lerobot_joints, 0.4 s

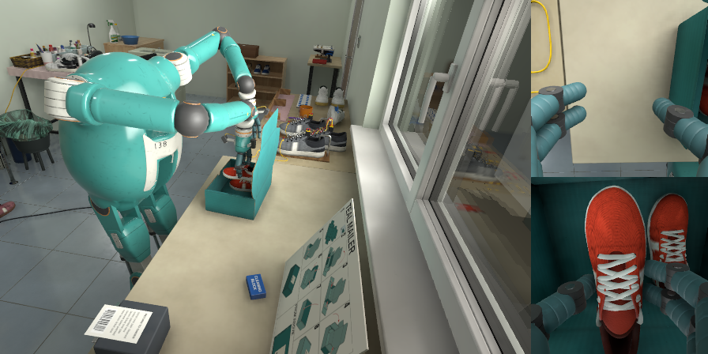R joints 97 8 -84 80 89 -80 -5, 355 148 886, 0 0 -100, -13 99 0, 37, tips 0 -28 145, 12 28 146, -12 25 146. L joints 94 111 -110 139 -107 56 -31, 299 390 915, 21 3 -98, 14 -99 0, 58, tips 0 38 145, 12 -37 146, -12 -38 146. Torso joints 485. Base. Camera 799 -830 1476, -29 82 -49, 93 37 6
{"right_j1.pos": 97.3, "right_j2.pos": 7.5, "right_j3.pos": -83.5, "right_j4.pos": 80.2, "right_j5.pos": 88.7, "right_j6.pos": -79.6, "right_j7.pos": -5.4, "right_grip.pos": 30, "right_thumb_x.pos": 0.0, "right_thumb_y.pos": -27.6, "right_thumb_z.pos": 145.1, "right_index_x.pos": 11.5, "right_index_y.pos": 28.1, "right_index_z.pos": 146.4, "right_middle_x.pos": -11.5, "right_middle_y.pos": 25.4, "right_middle_z.pos": 146.2, "left_j1.pos": 94.2, "left_j2.pos": 110.9, "left_j3.pos": -109.7, "left_j4.pos": 139.0, "left_j5.pos": -106.7, "left_j6.pos": 56.3, "left_j7.pos": -30.7, "left_grip.pos": 46, "left_thumb_x.pos": 0.0, "left_thumb_y.pos": 38.3, "left_thumb_z.pos": 145.2, "left_index_x.pos": 11.5, "left_index_y.pos": -36.7, "left_index_z.pos": 146.5, "left_middle_x.pos": -11.5, "left_middle_y.pos": -37.6, "left_middle_z.pos": 146.3, "t1.pos": 485.1, "forward.pos": 0.0, "left.pos": 0.0, "turn_left.pos": 0.0}

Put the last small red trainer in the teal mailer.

{"right_j1.pos": 90.5, "right_j2.pos": 3.0, "right_j3.pos": -88.2, "right_j4.pos": 72.8, "right_j5.pos": 83.4, "right_j6.pos": -74.6, "right_j7.pos": -7.5, "right_grip.pos": 18, "right_thumb_x.pos": 0.0, "right_thumb_y.pos": -16.3, "right_thumb_z.pos": 142.0, "right_index_x.pos": 11.5, "right_index_y.pos": 19.2, "right_index_z.pos": 144.6, "right_middle_x.pos": -11.5, "right_middle_y.pos": 13.9, "right_middle_z.pos": 142.6, "left_j1.pos": 94.2, "left_j2.pos": 111.0, "left_j3.pos": -109.6, "left_j4.pos": 139.2, "left_j5.pos": -106.7, "left_j6.pos": 56.3, "left_j7.pos": -30.7, "left_grip.pos": 46, "left_thumb_x.pos": 0.0, "left_thumb_y.pos": 38.1, "left_thumb_z.pos": 145.2, "left_index_x.pos": 11.5, "left_index_y.pos": -37.0, "left_index_z.pos": 146.5, "left_middle_x.pos": -11.5, "left_middle_y.pos": -37.4, "left_middle_z.pos": 146.3, "t1.pos": 485.2, "forward.pos": -0.3, "left.pos": 0.2, "turn_left.pos": 0.0}
